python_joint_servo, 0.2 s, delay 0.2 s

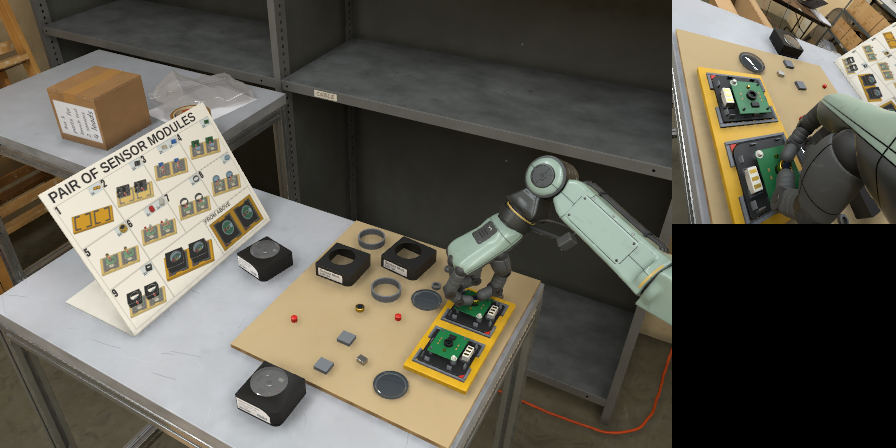R joints 39 6 99 34 -91 -64, 501 -186 40, -1 1 -100, 86 50 0, 1, tips 19 41 128, 25 69 130, 8 53 77, -13 50 69. Torso joints 832. Base. Camera 416 696 829, 30 -76 -58, -94 -34 -3
arm.servo_j([0.683, 0.110, 1.725, 0.599, -1.583, -1.121])
arm.gripper.move(0.001)
arm.move_thumb(0.019, 0.041, 0.128)
arm.move_index(0.025, 0.069, 0.130)
arm.move_middle(0.008, 0.053, 0.077)
arm.move_ring(-0.013, 0.050, 0.069)
torso.move(0.832)
base.move(0.000, 0.000, 0.000)

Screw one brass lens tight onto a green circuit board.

arm.servo_j([0.598, -0.042, 1.897, 0.330, -1.301, -0.543])
arm.gripper.move(0.000)
arm.move_thumb(0.026, 0.067, 0.112)
arm.move_index(0.030, 0.045, 0.113)
arm.move_middle(0.008, 0.054, 0.075)
arm.move_ring(-0.014, 0.052, 0.068)
